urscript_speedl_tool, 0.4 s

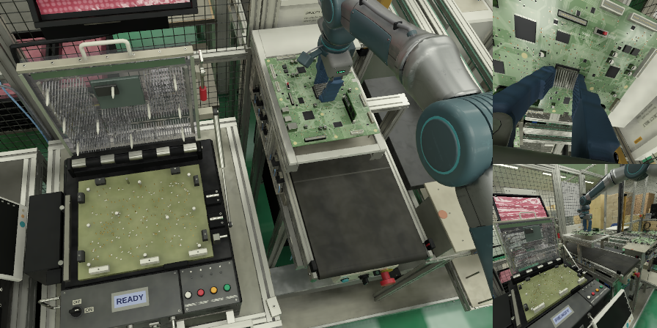R 222 737 649, 4 99 11, -21 -10 97, 33. Camera 1841, 5 87 49, 100 -5 0

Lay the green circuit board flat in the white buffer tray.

speedl(in_tool([-0.034, 0.033, 0.026, 0.00, 0.00, 0.03]), a=5)
rq_move(251)
